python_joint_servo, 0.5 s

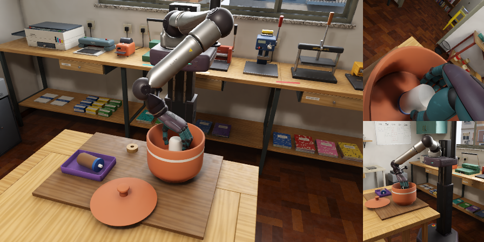R joints -41 79 -56 92 -79 -86 32, 503 137 143, 1 0 -100, -11 99 0, 54, tips 15 12 125, 22 81 126, 4 81 126, -13 82 122, -27 84 109. Torso joints 925. Base. Camera 1334 357 717, -85 -21 -49, -26 97 4
arm.servo_j([-0.724, 1.381, -0.978, 1.611, -1.375, -1.506, 0.551])
arm.gripper.move(0.054)
arm.move_thumb(0.015, 0.012, 0.125)
arm.move_index(0.022, 0.081, 0.126)
arm.move_middle(0.004, 0.081, 0.126)
arm.move_ring(-0.013, 0.082, 0.122)
arm.move_little(-0.027, 0.084, 0.109)
torso.move(0.925)
base.move(0.000, 0.000, 0.000)

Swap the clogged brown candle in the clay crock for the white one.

arm.servo_j([-0.744, 1.532, -1.097, 1.174, -1.895, -1.788, -0.141])
arm.gripper.move(0.053)
